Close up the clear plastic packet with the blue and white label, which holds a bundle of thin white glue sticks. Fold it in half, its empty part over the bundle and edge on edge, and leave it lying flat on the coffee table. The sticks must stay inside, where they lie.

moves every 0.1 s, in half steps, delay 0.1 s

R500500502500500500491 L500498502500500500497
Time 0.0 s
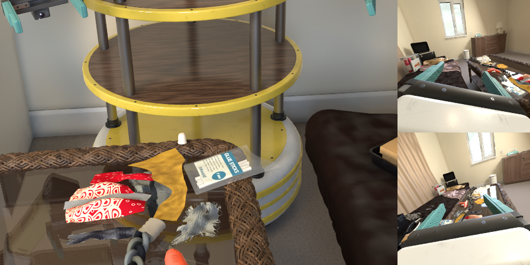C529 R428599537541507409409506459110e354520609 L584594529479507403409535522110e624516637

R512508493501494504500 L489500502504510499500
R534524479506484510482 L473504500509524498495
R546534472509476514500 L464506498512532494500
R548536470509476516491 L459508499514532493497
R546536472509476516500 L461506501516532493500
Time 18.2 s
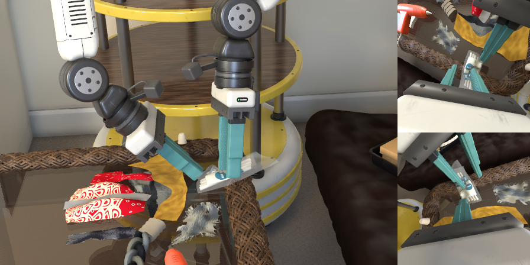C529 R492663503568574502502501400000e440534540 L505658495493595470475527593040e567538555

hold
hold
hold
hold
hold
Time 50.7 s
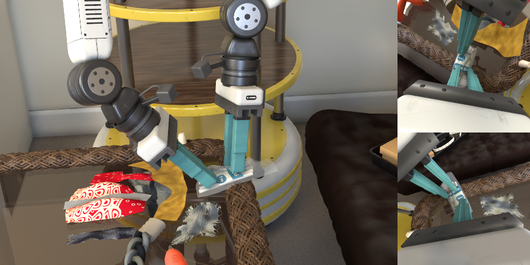C529 R498661493567574501501500400000e447537541 L508660501493595469467527590022e569535555

hold
hold
R499502506
R499482504
R497462503
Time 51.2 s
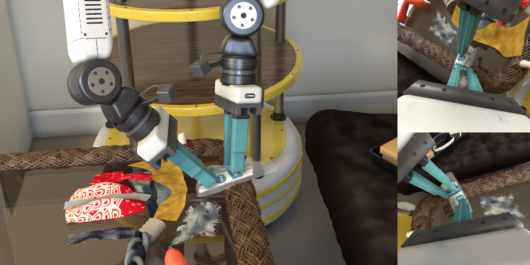C529 R498661493567574501501500400000e447535540 L508660501493595469467527590021e569535555

R499446514
R500448535
R501468549
R500494553
R502516537
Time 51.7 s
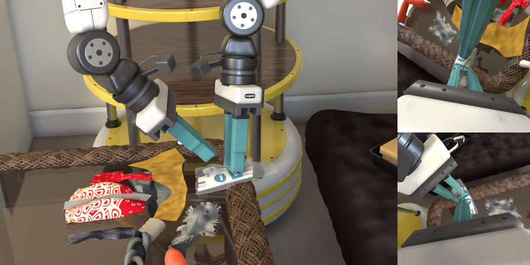C529 R498650499567575501501500400000e443521538 L508660501493595469467527590021e569535555

R505528515
R507526496
R507518487
R506514483
R504516484
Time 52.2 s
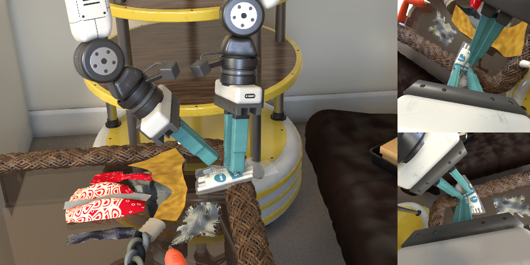C529 R499656502567574501502501400000e444527539 L508660501493595469467527590021e569535555

R502516490
R501516496
R500508498
hold
R500500502
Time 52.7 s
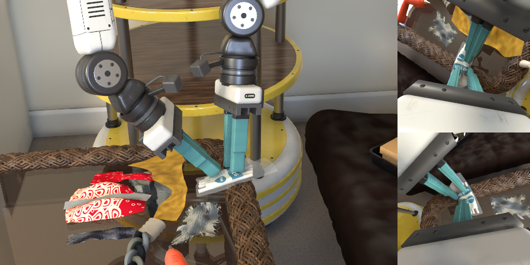C529 R500660500567574501502500400000e446532540 L508660501493595469467527590022e569535555

hold
L501504502
L501490502496500499500
L503472503495500497500
L501462504
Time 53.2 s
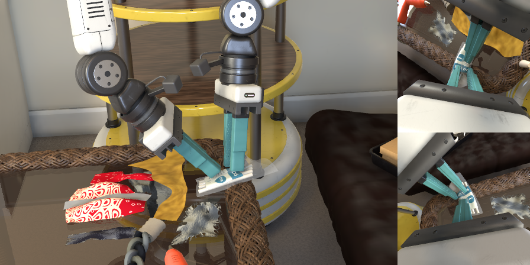C529 R500660500567574501501500400000e446532540 L508659501493594467467529590022e569535555

L498466508498500500497
L498480510
L495496511
L494506517
L493510523500500500497e503522507
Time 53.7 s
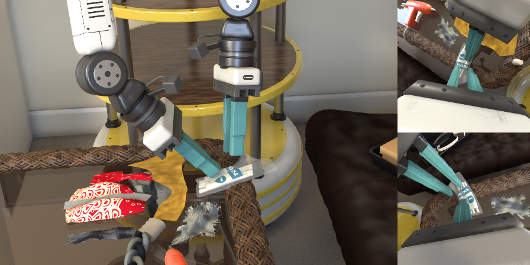C529 R500660500567574501501500400000e446532540 L507653503494594466468531589018e572531555

L497514512
L501518496
L503516486
L504512484
L505510487
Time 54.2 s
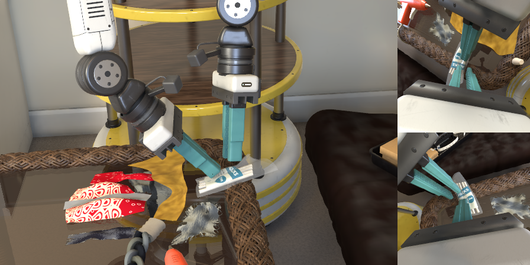C529 R500660500567574501501500400000e446532540 L507657504494594466467530590016e571535556

L502512492
L500512498
L500510502500500500497
L501510502
hold
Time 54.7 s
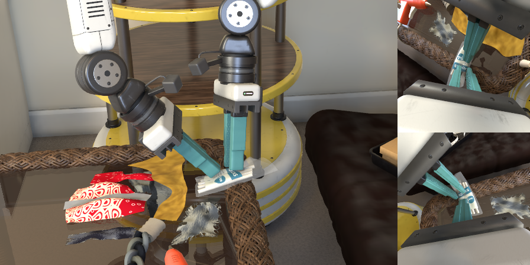C529 R500660500567574501501500400000e446532540 L507660502494594465468531589016e569537555

hold
hold
hold
hold
hold
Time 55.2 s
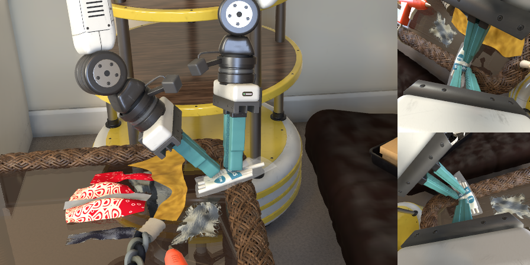C529 R499660499567574501501500400000e446532540 L507660501494593465468531589013e569537555

hold
hold
hold
hold
hold
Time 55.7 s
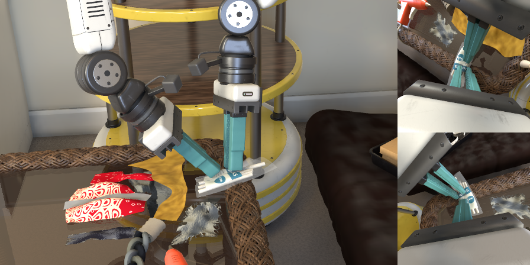C529 R500660499567574501501500400000e446532540 L507660501494593465468531589013e569537555

R501494506 L503508507497498497500
R500490508 L503508507491498496500
R502496511
R503506515
R502514511
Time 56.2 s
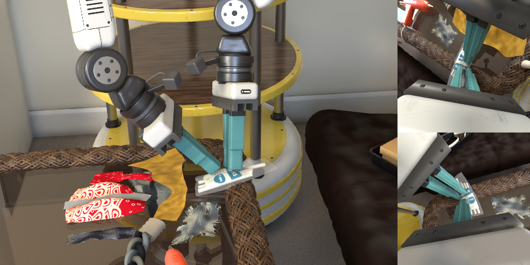C529 R500659501567574501501500400000e445530539 L507660502496592461468536588012e570539556

R501518506
R499518504
R497514503
R489510502
R482506500 L503508505500500500503
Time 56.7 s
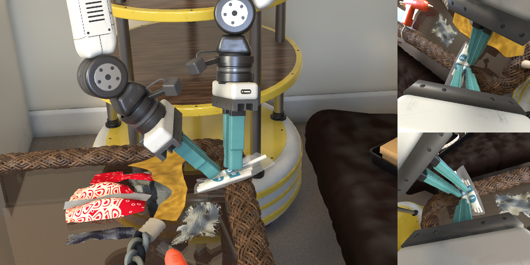C529 R499663502567574501501500400000e444534540 L507660502496592461468536588012e570539556

R478502497 L501506504500500500503
R474502496 L503508505500500498503
R474502496
R476502497
R484502498
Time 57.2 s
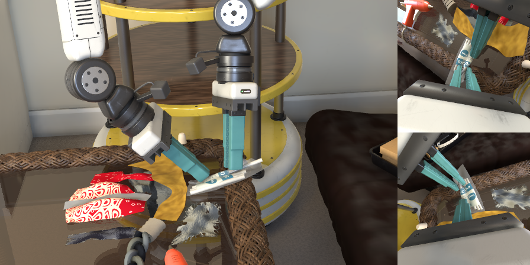C529 R494663501567574501502500400000e442535541 L507660501496592460468536588014e570539556

hold
hold
hold
hold
hold
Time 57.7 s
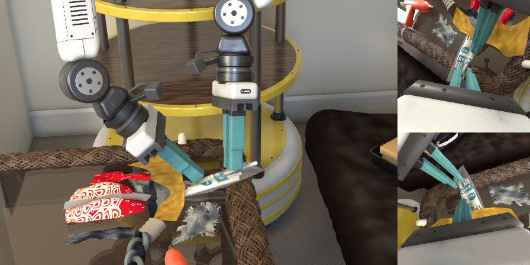C529 R492663500567574501501500400000e441535541 L507660501496592460468537588014e570539556

hold
hold
hold
L503492507508500502500
R499502504 L506476510511500505500
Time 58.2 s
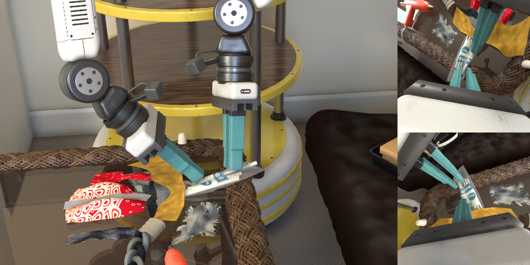C529 R492663500567574501501500400000e441535541 L508659502495593463468534588015e570537556

R508502508 L504456517507500504497
R518502510 L504448528
R525502514 L503464521e518480504
R525502514
R516502510
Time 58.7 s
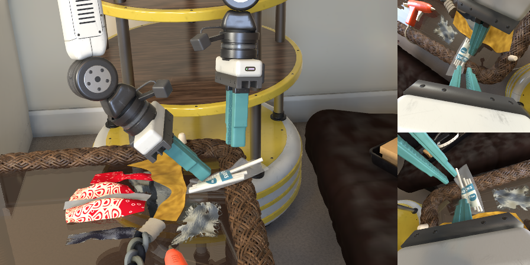C529 R496663502567574501501500400000e442534540 L509650506494594466467531589012e574529556

hold
hold
hold
hold
R498490501 L500498502500500500503
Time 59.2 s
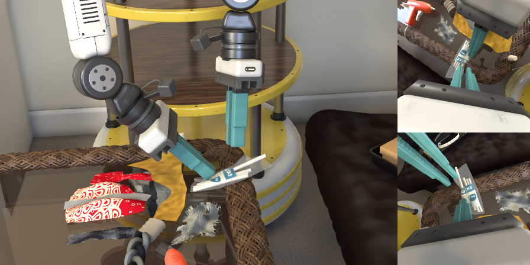C529 R497663503567574501501500400000e443533540 L509650506494594466467531589012e574530556

R490474498
R475454482
R466446470
R476464478 L500498500500500500503
R493486494
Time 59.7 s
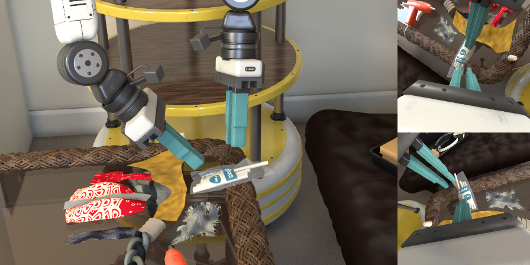C529 R492654498567574501501500400000e441526539 L509650506494594466467531590015e574529556

hold
hold
hold
hold
R495498505500508500500e498498500 L492506492512508501508
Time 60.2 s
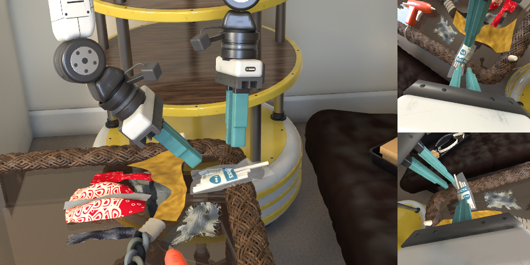C529 R492654498567574501501500400000e440525539 L509650506494594466467530590015e574529556

R489500510500514500500 L484512480526516502518
R487500511498514500500 L480508473530518503500
R487498511498514500500 L480506471530516505528
R487500513500516500500 L482506473530516505500
R489500514500516500500 L481508477528518504500
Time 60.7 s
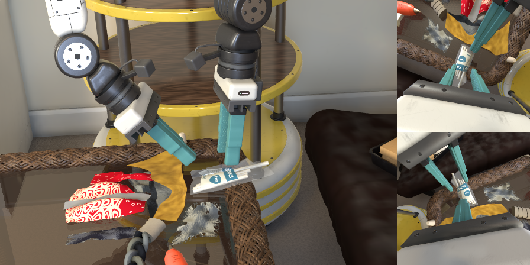C529 R489654500566574493489500401000e435522539 L505653499488599490480507598043e562525549

R487498511500514500500 L482512488523512505500
R487498511500514500500 L485514494518504504500
R494500509 L487514495512500501500
L488514497512500501500
R500498502500500500500 L494508501
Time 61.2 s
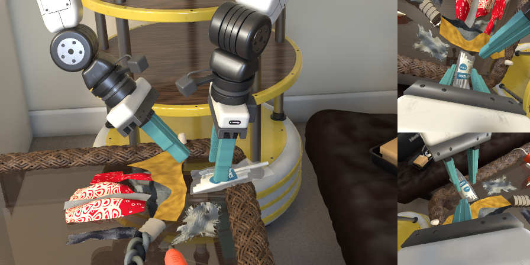C529 R486654503565574485478500402000e426521540 L500657496485598510487488598043e552537549

L500502502
hold
hold
L500500502500500500497
L500506502502500500500
L500508502
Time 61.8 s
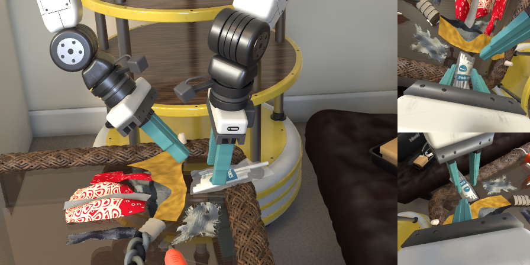C529 R486654503565574485478500402000e425521540 L500658496485598512487486598043e548540549

L501508502502500500500
L501508502504500501500
L500506500504500501500
L500504498
L500506498500500500497
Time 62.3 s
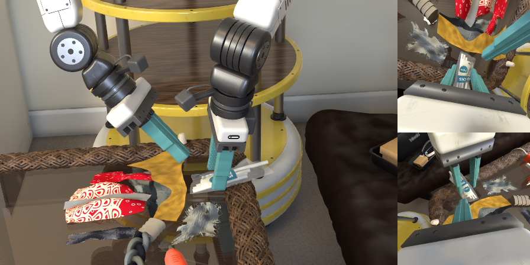C529 R486654503565574485478500402000e426521540 L500661495484597515487483598040e545544549

L500506500500500500496
L500504500
L500500500498500500503
hold
L501498502500500500500
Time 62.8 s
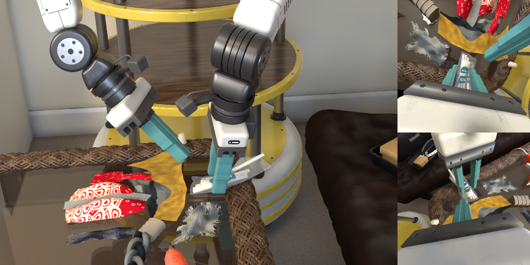C529 R486654503565574485478500402000e426521540 L500662495484598515487483598036e543545549

hold
hold
hold
hold
hold
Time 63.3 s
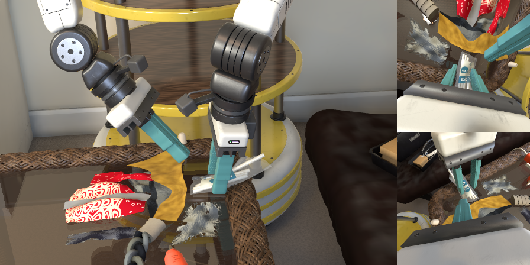C529 R486654503565574485478500402000e426521540 L500662495484597516487482598039e543546549

L500498500502500500497
L500498500504500501500
L501498502504500501500
L501496502504500501497
L501496496504500501500
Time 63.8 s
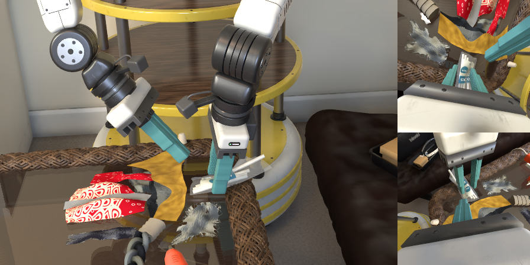C529 R486654503565574485478500402000e426521540 L500662495483597518487480597036e541547550

L501498494504500499497
L500498498
L500498502500500500497
hold
hold
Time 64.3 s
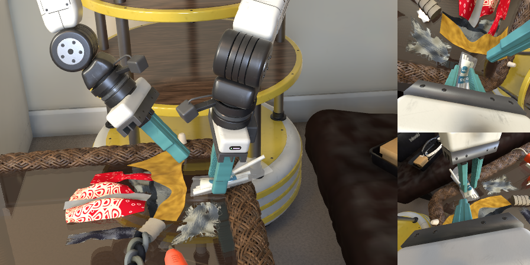C529 R486654503565574485478500402000e426521540 L500662493483596521487477596028e536549550

hold
hold
L501498504
hold
hold
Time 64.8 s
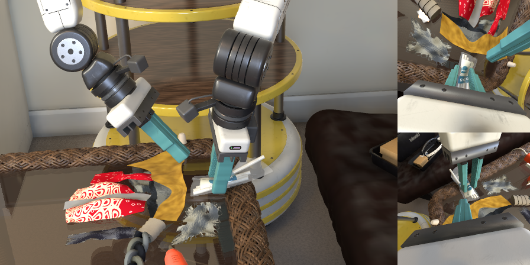C529 R486654503565574485478500402000e426521540 L500662494483596521487477596028e537549550

hold
hold
L501498504498500500504
L500498508494500499500
L499498514488500499512
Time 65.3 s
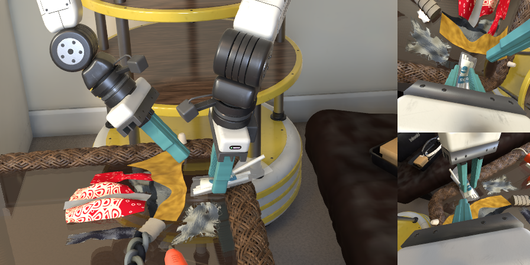C529 R486654503565574485478500402000e426521540 L500662494483597520487478597028e538548550

L499498514486500499500
L499496514488500499506
L498490510488500499500
L501480504488500499500
L505464505486500499500
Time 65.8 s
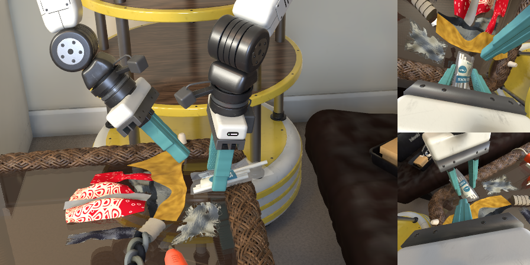C529 R486654503565574485478500402000e426521540 L499661497485599508487490599045e551539549

L512450509481500495497
L527446517477500493500
L546452523476500490500
L558474524476498488500
L557496519478498489500
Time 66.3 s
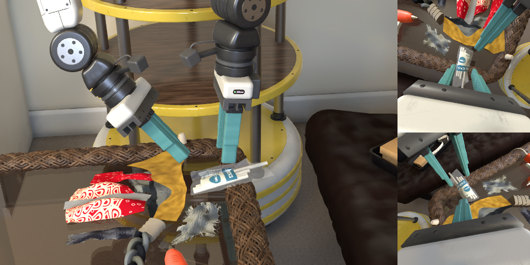C529 R486654503565574485478500402000e426521540 L506649500490599489487510599045e560520548

L534502512487498493497
L511500505
L502498500500500498497
hold
L500498502500500500497
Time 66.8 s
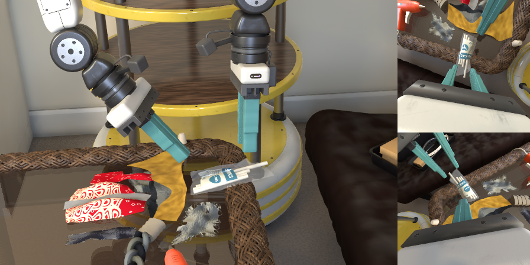C529 R486654503565574485478500402000e426521540 L514649502496598479487520597036e563514548

hold
L500500502498500500496
hold
L501498502500500500500
hold
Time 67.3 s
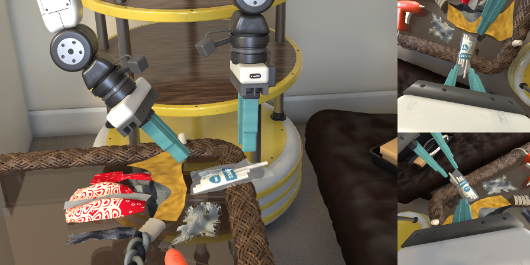C529 R486654503565574485478500402000e426521540 L514649502496598478487521597029e563515548

hold
R507498477500488500500 L527504508505496497497
R517498455500480500500 L554510517510492494500e517506508
R528506459500484500500 L560520516511490490497
R531518472 L548526513509492486500
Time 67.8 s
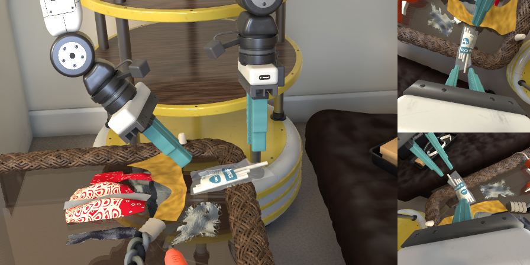C529 R488654497566574491486500401000e434523539 L520650504499598482484517597026e565515549

R530526486 L529528509507496489497
R525526498 L513528505
R514518501 L505520503500500500497
R504508501 L498512501
R500506500 L496508501500500500497
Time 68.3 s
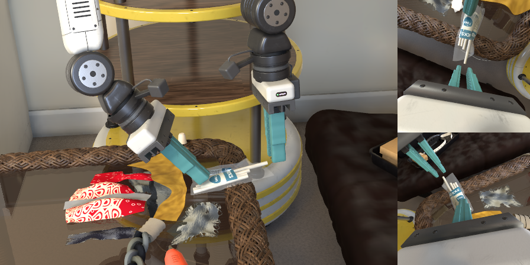C529 R495660493567574493489500401000e442532540 L527658506506599487482513597017e563520549

R501506502 L496506499
L498502500498500500497
hold
L500498502500500500497
hold
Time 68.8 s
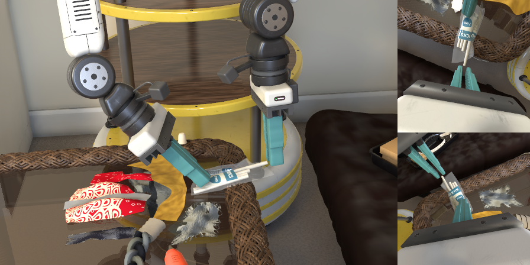C529 R495661493567574492488500401000e442533540 L527659505506599487482514597007e563521549

L500498502500500500497
hold
L500500502500498500500
R500502502 L497500503502488500500
L496502507504478501500
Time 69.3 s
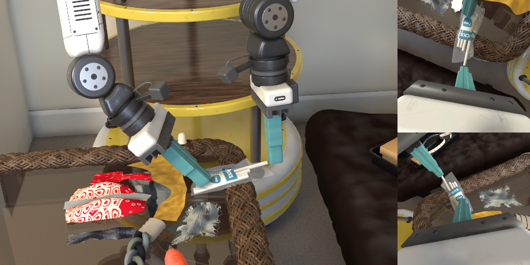C529 R495661493567574492488500401000e442533540 L527659505506599487481514597000e562521549

L496502509504476501500
L496502509504478501500
L493500504502488500500
L488500499500496500500
L486500499
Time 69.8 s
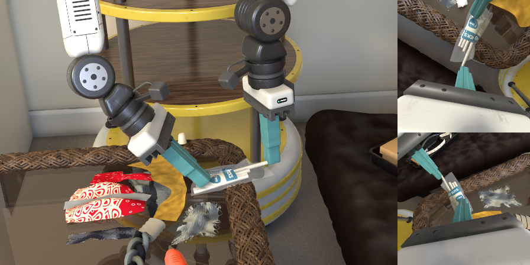C529 R495661493567574492488500401000e442533540 L525660507507599492464510593000e561523549

L486498499
L486498499
L488500499
L488500499
L488498499
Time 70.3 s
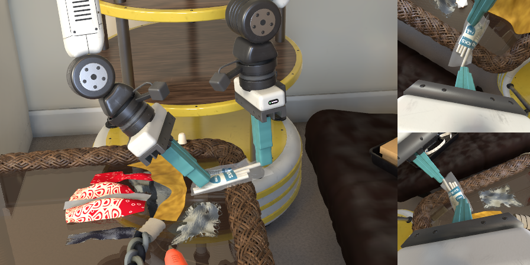C529 R495661493567574492488500401000e442533540 L522660506507599492463510592000e559524548

L492498500
hold
hold
hold
hold
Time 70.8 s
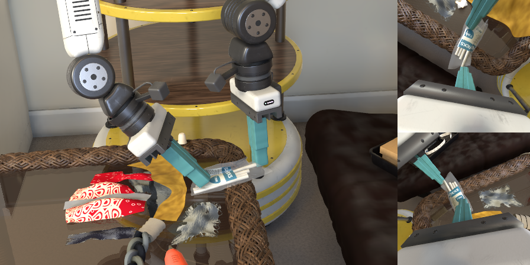C529 R495661493567574492488500401000e442533540 L520660506507599492463510592000e557524547

hold
hold
hold
hold
hold
hold
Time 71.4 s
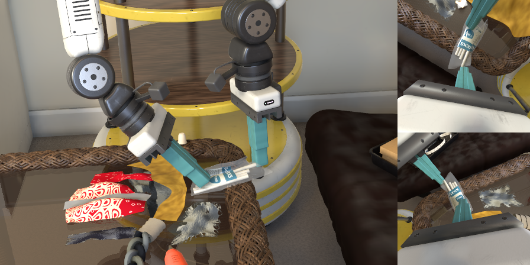C529 R495661493567574492488500401000e442533540 L520660506507599492463510592000e557524547

hold
hold
hold
hold
hold
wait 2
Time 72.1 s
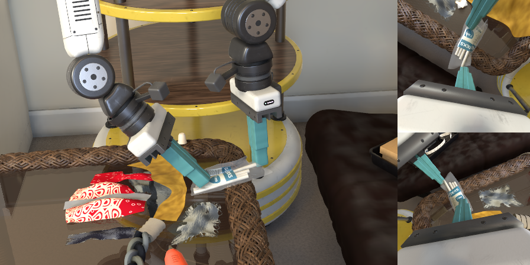C529 R495661493567574492488500401000e442533540 L520660506507599492463510592000e557524547

hold
L509494504
L517484506500502500515
L510462500501512504500e529478507
L494446492502522509534
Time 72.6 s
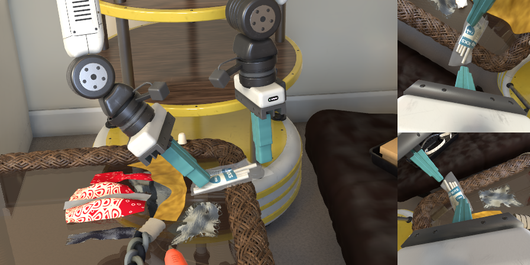C529 R495661493567574492488500401000e442533540 L522658506506599492465510593000e559522548

L462454485504524511500
L436472477506524510500
L437492481506516508500
L449508488506510508500
L457514490504508507500
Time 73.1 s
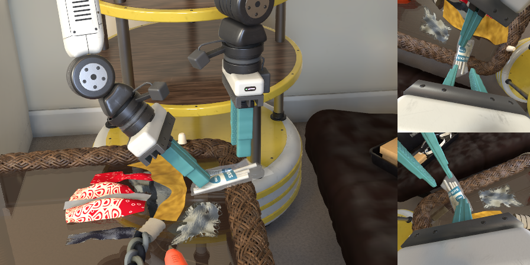C529 R495661493567574492488500401000e442533540 L510650501496600496483503598034e559520547

L461514491505506505500
L475506494
L492500500
hold
hold
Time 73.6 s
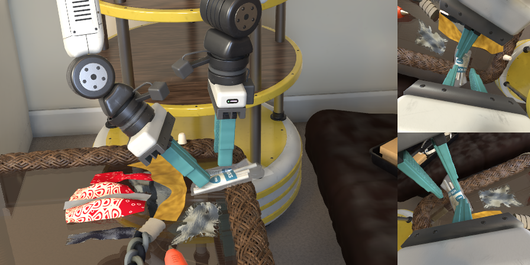C529 R495661493567574492488500401000e442533540 L503653500493600499487500599034e554526547

hold
hold
L500500500
L500500498
hold
hold
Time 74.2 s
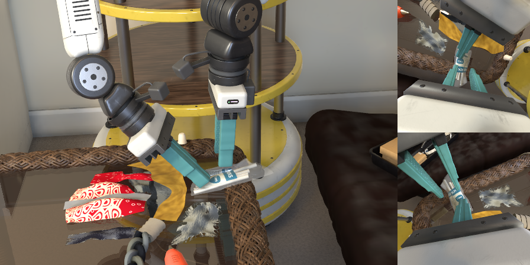C529 R495661493567574492488500401000e442533540 L503653499493600499487500599034e554526547

L500498502
hold
L500508502500500498497
L499524504501500494500
L497530505499500494500
L499524504
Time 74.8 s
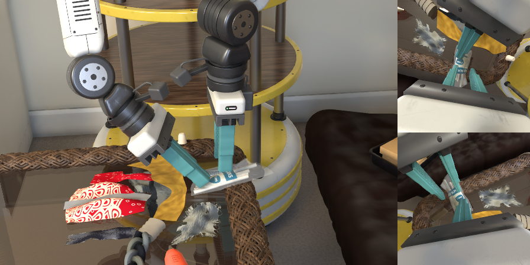C529 R495661493567574492488500401000e442533540 L503657500496600500486499599034e552528546

L501514504500500500497
L500504502500500500497
L500500502500500500496
hold
L500498502500500500497
